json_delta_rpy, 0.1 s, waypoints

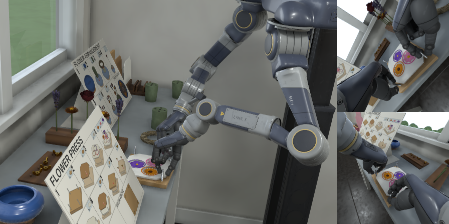R 357 95 57, -16 44 -88, 94 35 0, 4, tips 15 38 124, 24 56 125, 6 58 126, -10 40 66, -22 39 60. L 395 215 54, 10 24 -97, -93 37 0, 3, tips 15 -33 124, 16 -58 125, 6 -44 74, -10 -41 66, -21 -39 60. Base. Camera 534 1426 730, -10 -92 -37, -99 8 9

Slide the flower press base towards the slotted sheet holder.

{"right": {"position": {"x": -10.8, "y": -15.1, "z": -0.3}, "rotation": {"roll": 0.0, "pitch": 0.2, "yaw": 0.7}, "grip": 0.01, "thumb": {"thumb_x": 0.0, "thumb_y": 0.2, "thumb_z": 0.0}, "index": {"index_x": -1.1, "index_y": -1.4, "index_z": -1.2}, "middle": {"middle_x": 0.8, "middle_y": -3.2, "middle_z": -0.7}, "ring": {"ring_x": 0.7, "ring_y": 0.2, "ring_z": -0.4}, "little": {"little_x": 1.2, "little_y": 0.0, "little_z": 0.0}}, "left": {"position": {"x": -1.5, "y": -15.2, "z": 0.8}, "rotation": {"roll": 0.1, "pitch": 0.0, "yaw": -0.5}, "thumb": {"thumb_x": 0.0, "thumb_y": -0.4, "thumb_z": 0.0}, "index": {"index_x": 0.0, "index_y": -1.1, "index_z": 0.6}, "middle": {"middle_x": -0.1, "middle_y": 0.3, "middle_z": -0.5}, "ring": {"ring_x": -0.1, "ring_y": -0.2, "ring_z": 0.0}, "little": {"little_x": -0.4, "little_y": 0.8, "little_z": -0.5}}, "base": {"forward": 0.1, "left": -0.5, "turn_left": 0.0}}
